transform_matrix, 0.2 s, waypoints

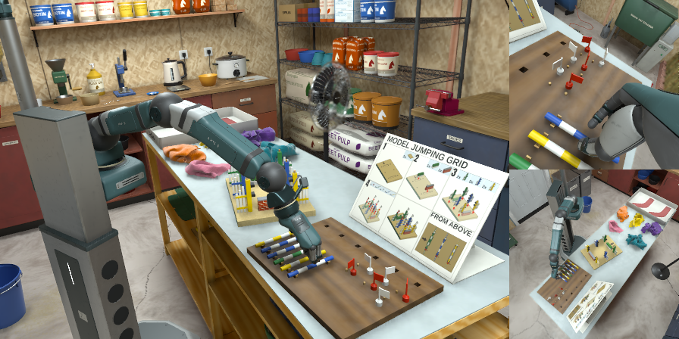R 107 -735 66, 33 11 -94, -42 -87 -25, 9, tips 15 29 125, 15 64 125, 6 44 74. Base. Camera -702 -1179 684, 74 55 -37, 57 -82 -7
matrix: 0.846 -0.420 0.329 0.107 -0.475 -0.873 0.108 -0.735 0.241 -0.248 -0.938 0.066; gripper: 0.009; thumb: 0.015 0.029 0.125; index: 0.015 0.064 0.125; middle: 0.006 0.044 0.074
base: 0.000 0.000 0.000

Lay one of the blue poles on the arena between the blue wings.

matrix: 0.842 -0.427 0.329 0.108 -0.483 -0.869 0.106 -0.735 0.241 -0.248 -0.938 0.047; index: 0.015 0.065 0.125
